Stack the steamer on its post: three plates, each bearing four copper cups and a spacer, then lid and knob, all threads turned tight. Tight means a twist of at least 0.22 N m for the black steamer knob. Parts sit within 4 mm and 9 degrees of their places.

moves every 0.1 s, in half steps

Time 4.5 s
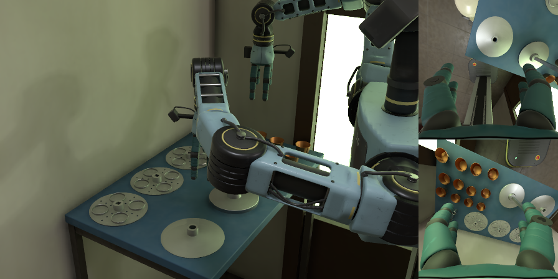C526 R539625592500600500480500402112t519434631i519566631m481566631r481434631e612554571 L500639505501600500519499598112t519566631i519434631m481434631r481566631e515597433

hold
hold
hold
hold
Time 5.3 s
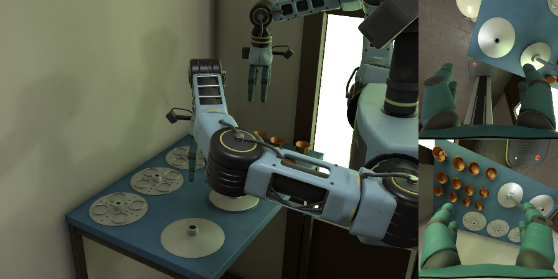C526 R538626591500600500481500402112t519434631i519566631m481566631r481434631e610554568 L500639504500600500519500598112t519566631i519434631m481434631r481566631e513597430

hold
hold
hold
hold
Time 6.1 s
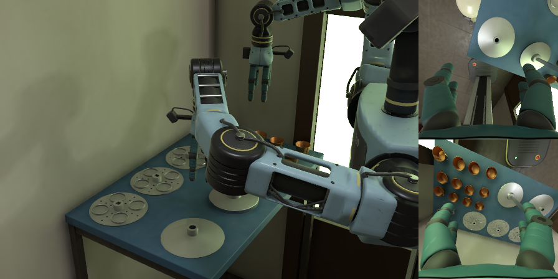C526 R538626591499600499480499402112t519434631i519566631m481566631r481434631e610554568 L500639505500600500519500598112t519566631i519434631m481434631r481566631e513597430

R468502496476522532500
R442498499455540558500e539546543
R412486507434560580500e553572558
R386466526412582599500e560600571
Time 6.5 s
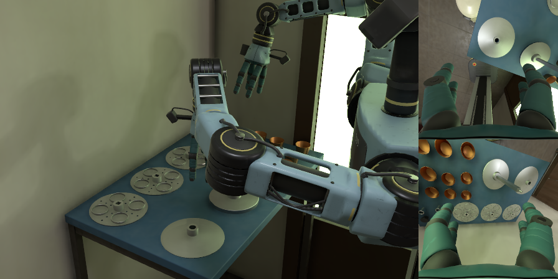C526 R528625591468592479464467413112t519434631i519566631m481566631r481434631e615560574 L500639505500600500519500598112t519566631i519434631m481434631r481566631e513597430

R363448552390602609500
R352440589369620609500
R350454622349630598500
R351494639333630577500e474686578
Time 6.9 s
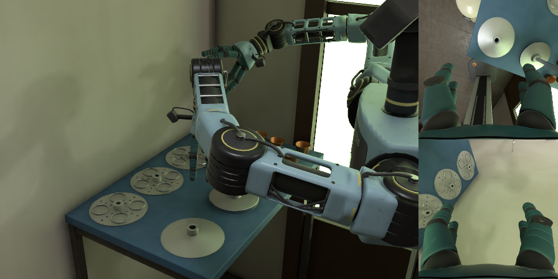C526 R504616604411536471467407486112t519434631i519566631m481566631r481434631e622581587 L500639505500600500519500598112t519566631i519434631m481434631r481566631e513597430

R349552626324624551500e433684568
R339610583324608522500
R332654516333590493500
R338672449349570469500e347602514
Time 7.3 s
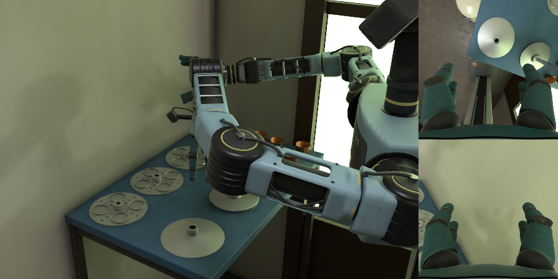C526 R479632618401514506496438578112t519434631i519566631m481566631r481434631e610607596 L500639505500600500519500598112t519566631i519434631m481434631r481566631e513597430

R354662395370552452500e344562499
R381636363395536445500e353530487
R413608354423524445500e372510480
R445578371446516452500e398496479
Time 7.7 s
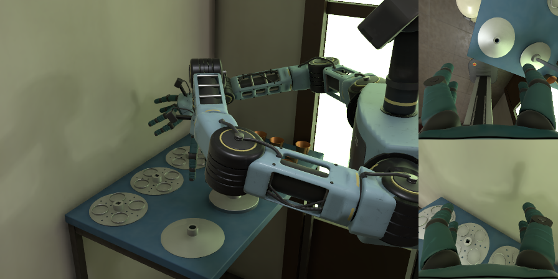C526 R460654598411546509505490599112t519434631i519566631m481566631r481434631e587616594 L500639505500600500519500598112t519566631i519434631m481434631r481566631e513597430

R468548405467508465500e428492482
R486524442482504478500e453490488
Re477496493
hold
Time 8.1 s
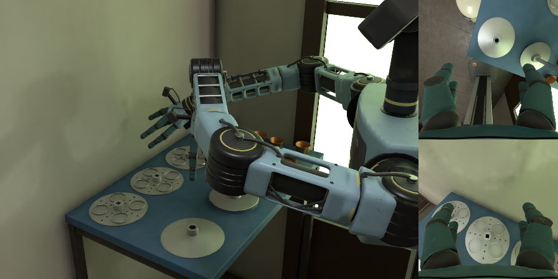C526 R458659589418557505507500600112t519434631i519566631m481566631r481434631e579614592 L500639505500600500519500598112t519566631i519434631m481434631r481566631e513597430

hold
hold
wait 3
R504496495
hold
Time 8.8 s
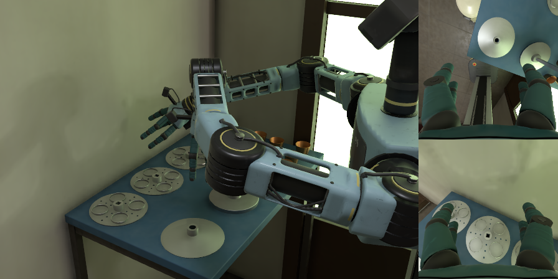C526 R458659589418558505507500600112t519434631i519566631m481566631r481434631e578614592 L500639505500600500519500598112t519566631i519434631m481434631r481566631e513597430

hold
hold
R503502497t500501500i500499500m500499500r500501500 L498500493t500499500i500501500m500501500r500499500
R503528497500494500500t500512500i500488500m500488500r500512500 L482506471t500488500i500512500m500512500r500488500
R503562497500488500500 L461514442t500488500r500488500
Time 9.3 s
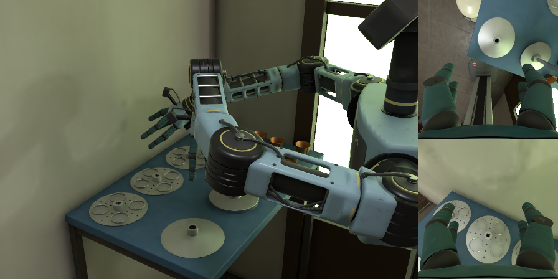C526 R458660589418558505506500600109t519438632i519563632m481563632r481437632e579615592 L499639504500600500519500598109t519562631i519437631m481437631r481563631e513597429

R503598497500480500500t500511500i500489500m500489500r500511500 L438522414t500489500i500511500m500511500r500489500
R504618495500476500500t500511499i500490499m500490499r500510499 L423528395t500489500i500511500m500511500r500489500
R504612495501478502500t500511500i500489500m500489500r500511500 L418532385t500489500i500511500m500511500r500489500
R504592499501482502500t500511500i500489500m500489500r500511500 L415532382t500489500i500511500m500511500r500489500
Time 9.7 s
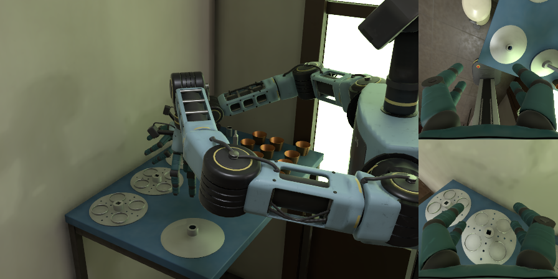C526 R458676588419558495494501600079t519454631i519548631m481548631r481452631e576619591 L489643490500600501519499598078t519546631i519452632m481452632r481548632e510600417

R504558499t500512500i500488500m500488500r500512500 L415532380t500489500i500511500m500511500r500489500
Rt500511500i500489500m500489500r500511500 L415532380t500489500i500511500m500511500r500489500
Rt500505500i500495500m500495500r500505500 L415532380t500496500i500510500m500510500r500490500
Rt500503500i500495500m500495500r500505500 L416532383t500496500i500505500m500505500r500495500
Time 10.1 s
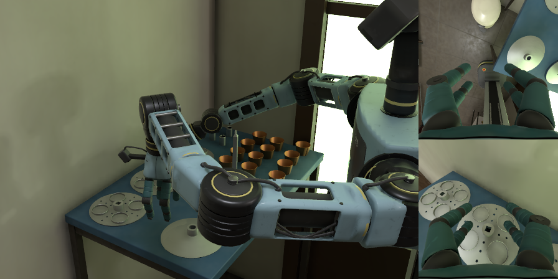C526 R458684588418557491490500599054t519466631i519537631m481537631r481463631e575623589 L475649472500600501519499598054t519534631i519464632m481464632r481536632e510603403

Rt500503499i500496499m500496499r500504499 L427528396t500497499i500503499m500503499r500497499
Rt500509498i500487498m500487498r500513498 L442522416t500491498i500511498m500511498r500489498
Rt500503500i500495500m500495500r500505500 L462514445t500499500i500501500m500501500r500499500
R502498499t500498501i500501501m500501501r500499501 Lt500502500
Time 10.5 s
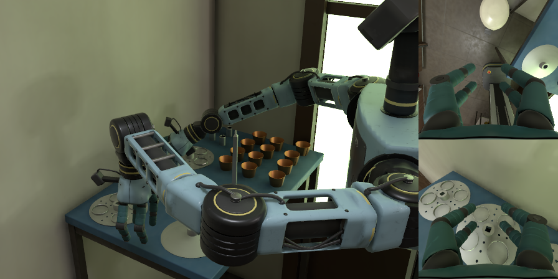C526 R458684588418557491490500599040t519472630i519528630m481528630r481472630e575623589 L465653457501600500519500598041t519529630i519471631m481471631r481529631e511605396

Rt500495501i500504501r500496501 Lt500504501
Rm500503500 Lm500498500
hold
hold
Ri500501500
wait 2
L503498497
hold
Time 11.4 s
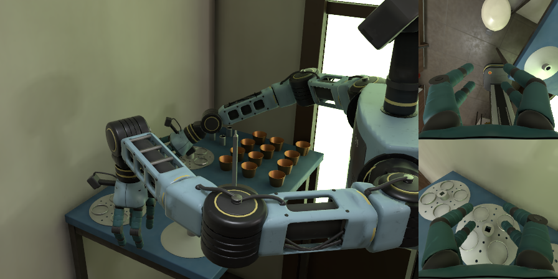C526 R458684588418557491490500599049t519467631i519532631m481532631r481468631e575623589 L464653456500600500519500598049t519533631i519468631m481468631r481532631e512605396

L503498497
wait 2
R501512496t500503499i500495499m500496499r500505499e489502495
R501526496t500510498i500485497m500485497r500515497
R501538496500502500500t500504500i500493499m500494500r500507499
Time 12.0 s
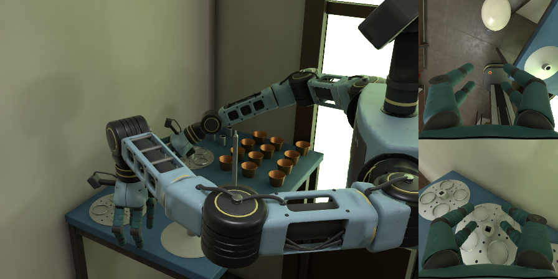C526 R458685588418557491490500599040t519471630i519527630m481528630r481473630e574623589 L464653456500600500519500598049t519533631i519468631m481468631r481532631e512605396

R503544497t500511498i500484496m500484496r500516496
R503544497500504500500t500497501i500506501m500506501r500494501
R503540497i500508502
R501526496m500510502
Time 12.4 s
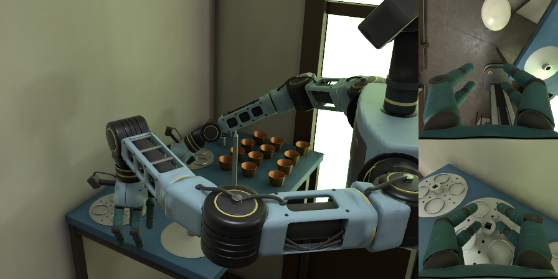C526 R458692588418557492491500600035t519473630i519524630m481525630r481476630e572627587 L464653456500600500519500598049t519533631i519468631m481468631r481532631e512605396

R501514496r500495501
hold
hold
hold
Rm500492500r500509500
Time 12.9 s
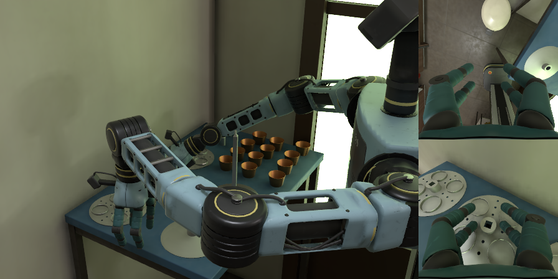C526 R458695588418557493491500600041t519471631i519529631m481529631r481472631e572628587 L464653456500600500519500598049t519533631i519468631m481468631r481532631e512605396

hold
Rm500491500r500509500
hold
Rm500494500r500507500
Rm500491500r500509499
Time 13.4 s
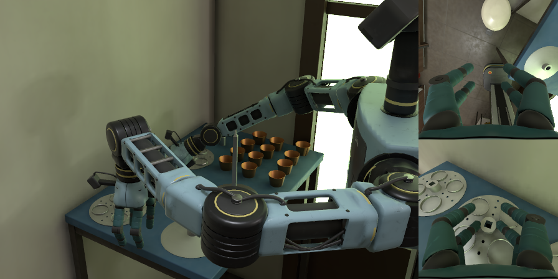C526 R458694588418557493491500600041t519471631i519529631m481521632r481479632e572628587 L464653456500600500519500598049t519533631i519468631m481468631r481532631e512605396

Rr500511498
Rm500489498r500513496
Rm500487496r500514496
Rm500486496
L502498499
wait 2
R501464496
R503428497
R514394494502490501500
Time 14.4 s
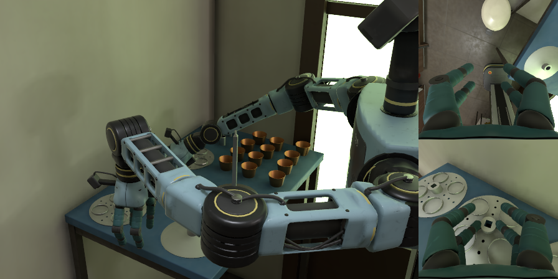C526 R458691588418557493491500600041t519471631i519529631m481521633r481480633e572625588 L464653456500600500519500598049t519533631i519468631m481468631r481532631e512605396

R531380487502480501500
R546384480502466501500
R554392475500456500500
R559400472500448500500
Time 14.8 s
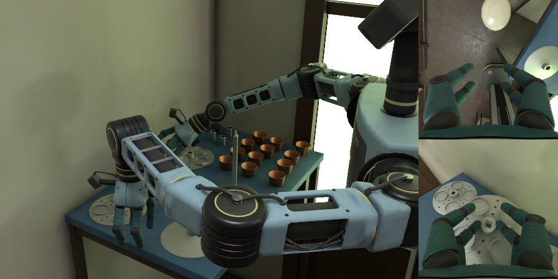C526 R464674586420558483479499598042t519471631i519529631m481521633r481480633e581619592 L464653456500600500519500598049t519533631i519468631m481468631r481532631e512605396

R559404470500446500500
R560404468499444502500
R562406469499444502500
R561406471499444502500
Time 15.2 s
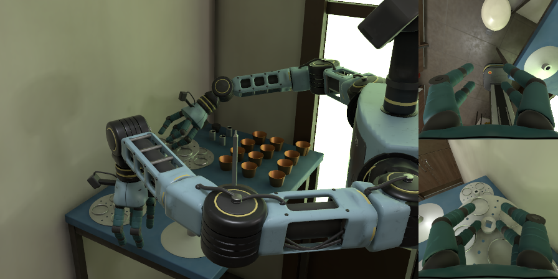C526 R473661582428558461452499588042t519471631i519529631m481521633r481480633e588617595 L464653456500600500519500598049t519533631i519468631m481468631r481532631e512605396

R561408472499446502500
R561408471498446501500
R561410471498446499500
R561412471498444499500e485482500
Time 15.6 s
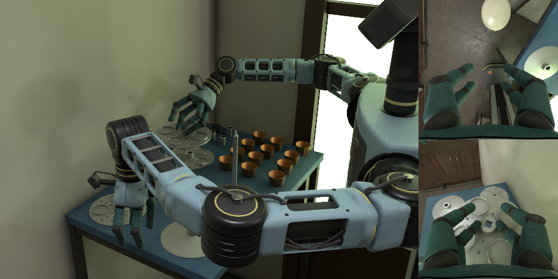C526 R482647577442558443430500571042t519471631i519529631m481521633r481480633e591614595 L464653456500600500519500598049t519533631i519468631m481468631r481532631e512605396

R564416469500444500500
R569428467500446500500
R574438464500446500500
R579452459498446499500
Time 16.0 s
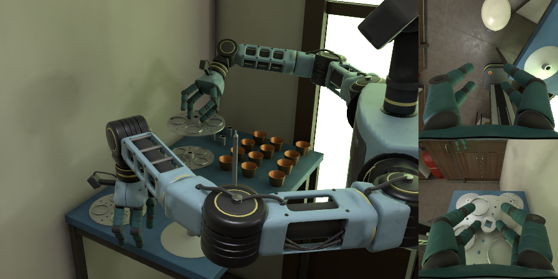C526 R493636573460558429413500549042t519471631i519529631m481521633r481480633e590611595 L464653456500600500519500598049t519533631i519468631m481468631r481532631e512605396

R584464459498444499500
R589478456498444499500
R594490453500444500500
R594498453500446500500
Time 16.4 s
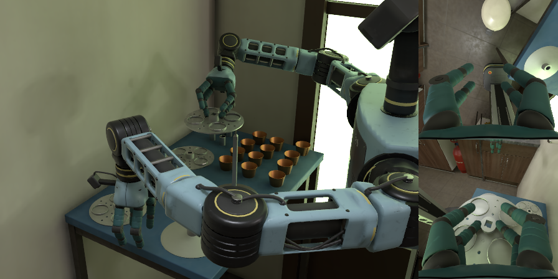C526 R506632566482558420402500522042t519471631i519529631m481521633r481480633e591611595 L464653456500600500519500598049t519533631i519468631m481468631r481532631e512605396

R589504456500448500500
R572510463498454499500
R552514474498462499500
R530512484498474499500
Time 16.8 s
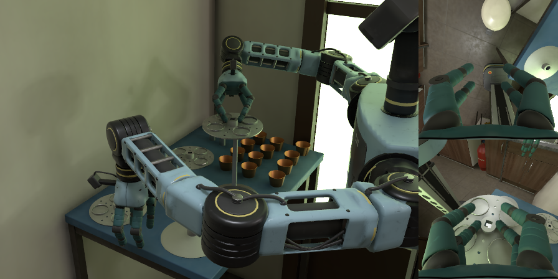C526 R519633561502558418400500498042t519471631i519529631m481521633r481480633e593611596 L464653456500600500519500598049t519533631i519468631m481468631r481532631e512605396

hold
hold
hold
hold
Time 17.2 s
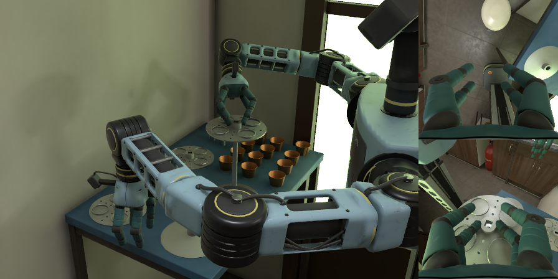C526 R520634560507557418400500491042t519471631i519529631m481521633r481480633e593611596 L464653456500600500519500598049t519533631i519468631m481468631r481532631e512605396

hold
R503508497
R503520497
R502530499
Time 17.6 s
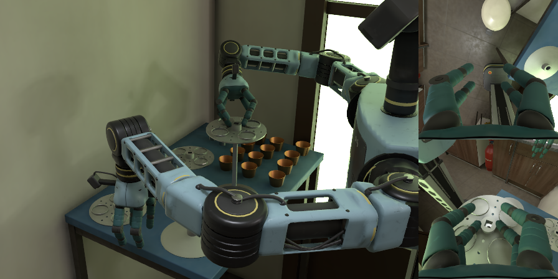C526 R521636560507557418400500491042t519471631i519529631m481521633r481480633e593612596 L464653456500600500519500598049t519533631i519468631m481468631r481532631e512605396

R502534499502500501500
R501538498
R501544498
R501564498
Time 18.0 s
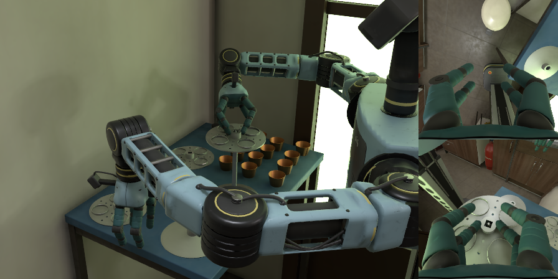C526 R520643560507557418400500491042t519471631i519529631m481521633r481480633e593613596 L464653456500600500519500598049t519533631i519468631m481468631r481532631e512605396

R503586497
R503608497e492518498
R503616497e484518497
R502606499
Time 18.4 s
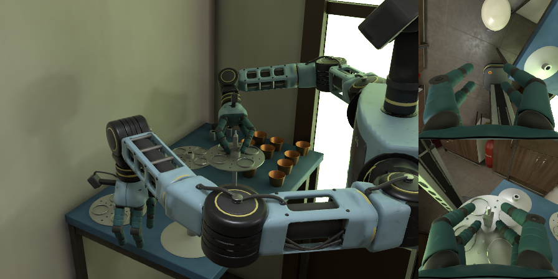C526 R520659560507557418400500491042t519471631i519529631m481521633r481480633e592615595 L464653456500600500519500598049t519533631i519468631m481468631r481532631e512605396

R502584499
R502554499
hold
hold
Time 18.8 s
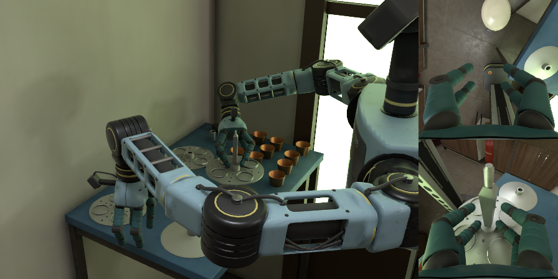C526 R520668560507557418400500491042t519471631i519529631m481521633r481480633e591618595 L464653456500600500519500598049t519533631i519468631m481468631r481532631e512605396

hold
hold
hold
R501526496
R501556496
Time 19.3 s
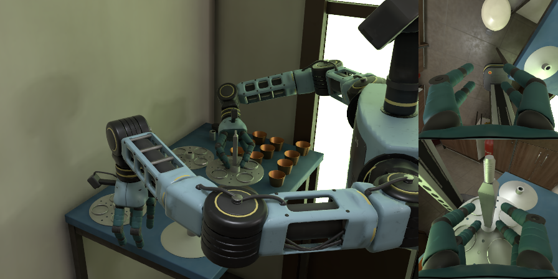C526 R520670560507558419400500491042t519471631i519529631m481521633r481480633e590618595 L464653456500600500519500598049t519533631i519468631m481468631r481532631e512605396

R501582496500498500500
R502588499
R502576499
R503558497
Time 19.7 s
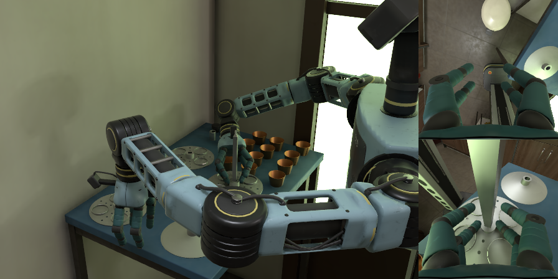C526 R520684560508557418400500490042t519471631i519529631m481521633r481480633e587623593 L464653456500600500519500598049t519533631i519468631m481468631r481532631e512605396

R503532497
hold
R502504499
hold
hold
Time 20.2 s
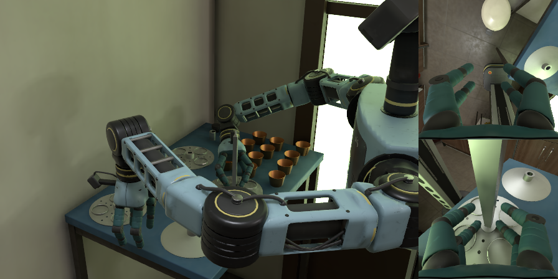C526 R521687560508557419400500490042t519471631i519529631m481521633r481480633e586624593 L464653456500600500519500598049t519533631i519468631m481468631r481532631e512605396

hold
Rm500499499r500501499
R501500498m500499500r500499500
Rt500498500i500502500m500502500r500498500
R501498502t500495500i500505500m500504500r500496500
R500480527t500489500i500511500m500515499r500485499
R500458556m500518498r500482498
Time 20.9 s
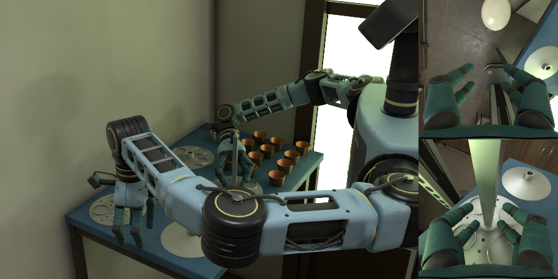C526 R520686561508558419400500490052t519466631i519534631m481527633r481473633e586624593 L464653456500600500519500598049t519533631i519468631m481468631r481532631e512605396

R500442590506504500500t500496500i500505499m500513498r500487498
R507440613513510500500i500501500m500506499r500494499
R522454622525520501500m500501500
R534470623535528500500
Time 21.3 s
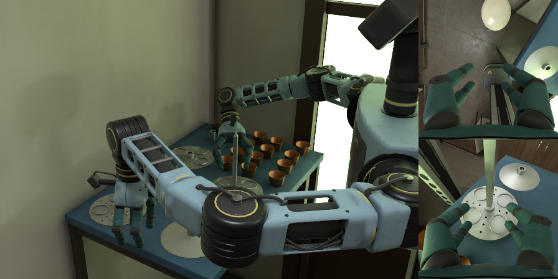C526 R520678577504562421400500495061t519461631i519538631m481539631r481461631e587621594 L464653456500600500519500598049t519533631i519468631m481468631r481532631e512605396

R544486622542534498500
R549494621547536496500
R551502620548538494500
R551508622551540490500
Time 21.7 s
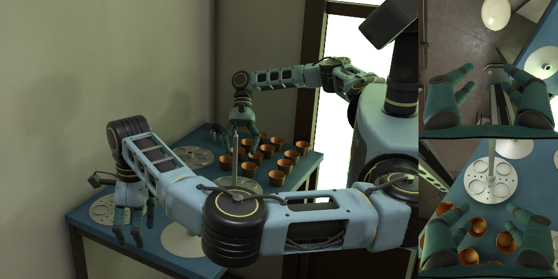C526 R527677597492578438401500513061t519461631i519538631m481539631r481461631e597615596 L464653456500600500519500598049t519533631i519468631m481468631r481532631e512605396

R551514622550540488500
R550518624550540486500
R550520624549540482500
R550522626550542480500
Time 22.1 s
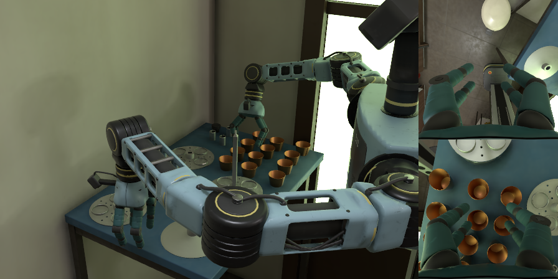C526 R534681617487592463406501535061t519461631i519538631m481539631r481461631e604612596 L464653456500600500519500598049t519533631i519468631m481468631r481532631e512605396

R551524628549542475500
R551524628550542473500
R549526628549542471500
R548524625545542470500e452516500
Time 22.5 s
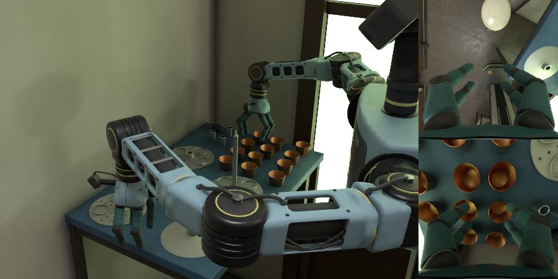C526 R542685638495599490416501555061t519461631i519538631m481539631r481461631e603613596 L464653456500600500519500598049t519533631i519468631m481468631r481532631e512605396

R542522611538538472500
R533516590530530476500
R522510557522520482500
R510504528514510490500
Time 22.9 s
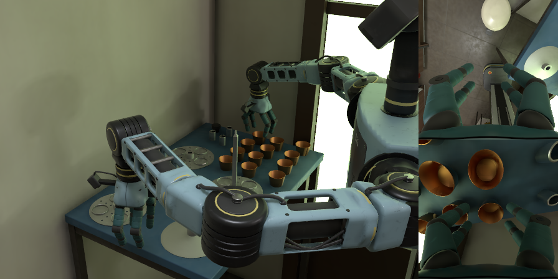C526 R547688655508599507428501569061t519461631i519538631m481539631r481461631e594615595 L464653456500600500519500598049t519533631i519468631m481468631r481532631e512605396

hold
hold
hold
R501498496
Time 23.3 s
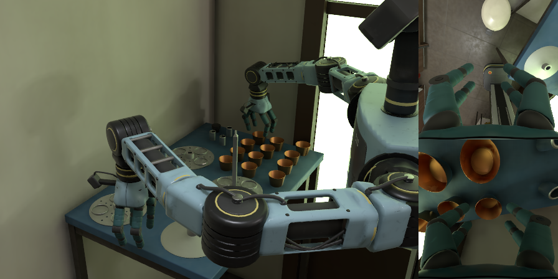C526 R548688656510599510429500570061t519461631i519538631m481539631r481461631e593616595 L464653456500600500519500598049t519533631i519468631m481468631r481532631e512605396

R501502496t500506500i500494500m500494500r500506500
R501518496t500512500i500488500m500488500r500512500
R499536496t500512500i500488500r500512500
R499540496t500511500i500489500m500488500r500512500
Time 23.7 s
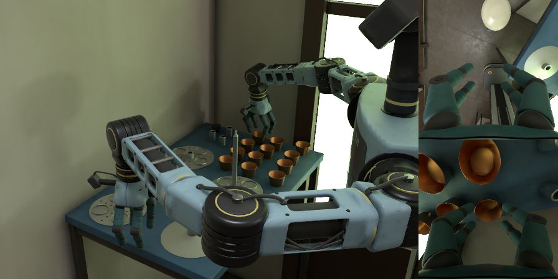C526 R548691656510599510429500570041t519472631i519529631m481530632r481470631e592617595 L464653456500600500519500598049t519533631i519468631m481468631r481532631e512605396

R499532496t500503500i500495499m500494499r500505499
Rt500506498i500490497m500489497r500510497
Ri500490497m500488496r500510497
Ri500492498m500491498r500508498
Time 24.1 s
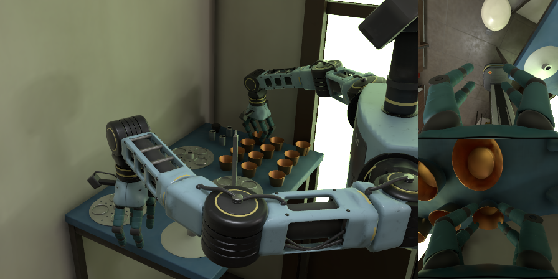C526 R547695656510599510429500570031t519476630i519524630m481525631r481475630e591618595 L464653456500600500519500598049t519533631i519468631m481468631r481532631e512605396

R502494499m500492498
R502466499t500505499r500509498
R500436494500502500500t500504499r500508498
R490416470500514500500
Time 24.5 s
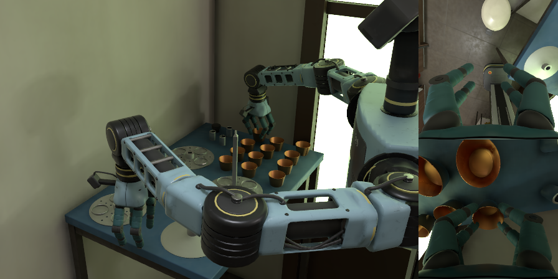C526 R547690656510599510429500571031t519476630i519524630m481525631r481475630e592617595 L464653456500600500519500598049t519533631i519468631m481468631r481532631e512605396

R480418442500530500500
R465440410500548500500t500506499i500491498m500490498r500510498
R453466387500560500500i500490497m500489497r500511497
R447486371500568500500t500507499i500489497m500488497r500512497
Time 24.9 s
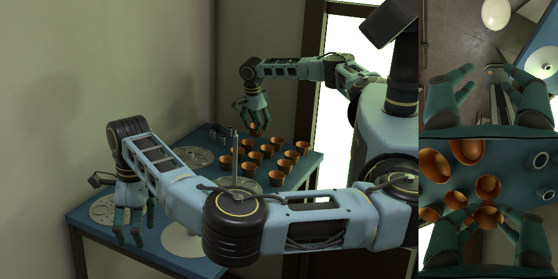C526 R542681642512599508448499586030t519477630i519523630m481525631r481475630e598613596 L464653456500600500519500598049t519533631i519468631m481468631r481532631e512605396

R445494366500572500500
R444496362498574499500
R444496362498574501500
R444496362498574501500
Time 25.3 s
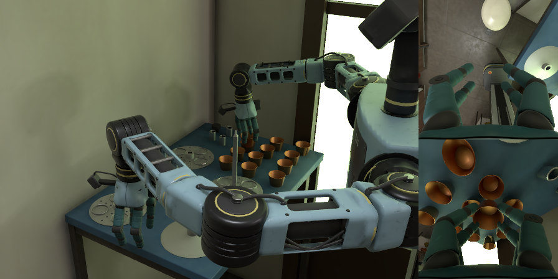C526 R533681622514599503485499599030t519477631i519523630m481525631r481475630e598613596 L464653456500600500519500598049t519533631i519468631m481468631r481532631e512605396

R444496362498574501500
R444496362498574501500e465506498
R444496362498574499500e459504496
R444496362498574499500
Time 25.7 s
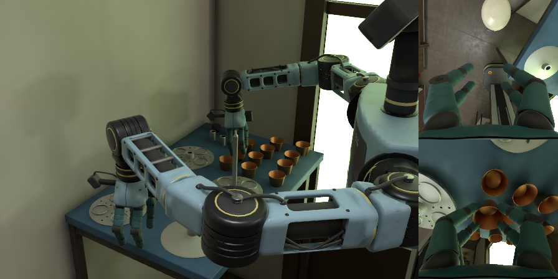C526 R525680600514599497524499597030t519477631i519523630m481525631r481475630e594614596 L464653456500600500519500598049t519533631i519468631m481468631r481532631e512605396

R444496360498574499500
R446498362498574501500
R448500369498570501500
R460510398498556501500
